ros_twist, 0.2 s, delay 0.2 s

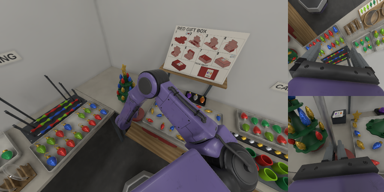R 560 -207 119, 62 -69 -38, -74 -67 0, 14. L 476 400 423, 0 0 -100, 21 98 0, 94. Base. Head -28 46. Camera 123 -38 708, 61 -32 -72, -47 -88 0

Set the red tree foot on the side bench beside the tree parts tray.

right_twist: {linear: {x: -0.002, y: 0.003, z: -0.020}, angular: {x: 0.00, y: 0.00, z: 0.00}}
right_gripper: {position: 0.000}
left_twist: {linear: {x: 0.000, y: 0.000, z: 0.000}, angular: {x: 0.00, y: 0.00, z: 0.00}}
left_gripper: {position: 0.094}
cmd_vel: {linear: {x: 0.000, y: 0.000}, angular: {z: 0.00}}
head: {pan: 0.00, tilt: 0.00}
